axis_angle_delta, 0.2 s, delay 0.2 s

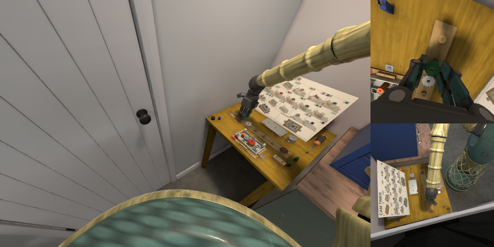R 810 -265 855, 0 0 -100, 66 -75 0, 36. Camera 131 13 1414, 69 12 -72, 17 -98 0

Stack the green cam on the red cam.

position: -7.7 -0.9 3.7; rotation: -0.66 0.74 0.14 0.1; gripper: 3.0
